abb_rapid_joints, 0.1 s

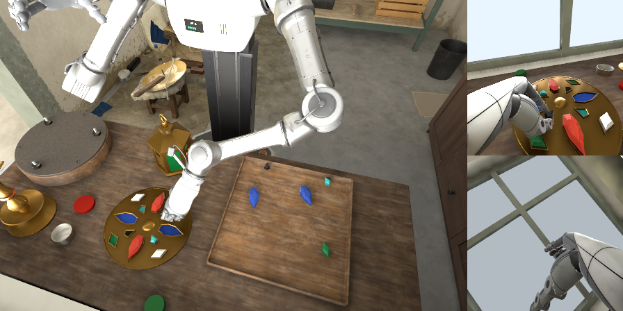R joints 55 21 -28 138 -10 -98 113, 594 -77 590, 73 67 -13, 67 -69 28, 104, tips 9 -10 133, 25 112 135, 7 113 135, -11 113 131. L joints 55 40 -87 98 12 -45 119, 662 28 32, 5 -47 -88, -100 -10 0, 4, tips 16 -35 134, 17 -63 135, 7 -49 69, -11 -46 61. Torso joints 717. Base. Camera 995 356 806, -60 -19 -77, -28 96 -2
T_ROB_R: MoveAbsJ [55.5,21.3,-27.7,138.1,-9.7,-97.7,112.6], vmax, fine, tool0;
T_ROB_R: g_MoveTo 103.7;
T_ROB_R: Set_thumb [8.8,-9.9,133.1];
T_ROB_R: Set_index [24.9,112.2,134.9];
T_ROB_R: Set_middle [6.5,112.7,135.3];
T_ROB_R: Set_ring [-11.4,113.1,131.3];
T_ROB_L: MoveAbsJ [55.2,40.5,-87.0,98.2,12.3,-44.9,118.7], vmax, fine, tool0;
T_ROB_L: g_MoveTo 4.4;
T_ROB_L: Set_thumb [16.1,-35.2,133.7];
T_ROB_L: Set_index [17.1,-62.9,135.4];
T_ROB_L: Set_middle [7.2,-48.7,69.0];
T_ROB_L: Set_ring [-10.8,-46.3,61.5];
Set_torso [717.4];
Set_base [0.0,0.0,0.0];

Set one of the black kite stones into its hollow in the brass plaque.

T_ROB_L: MoveAbsJ [54.2,40.0,-86.8,97.2,11.3,-44.3,118.7], vmax, fine, tool0;
T_ROB_L: g_MoveTo 0.0;
T_ROB_L: Set_thumb [16.1,-42.2,131.7];
T_ROB_L: Set_index [18.1,-56.2,133.3];
T_ROB_L: Set_middle [7.1,-48.6,68.6];
T_ROB_L: Set_ring [-10.8,-46.1,61.0];
Set_base [0.0,-0.1,0.0];
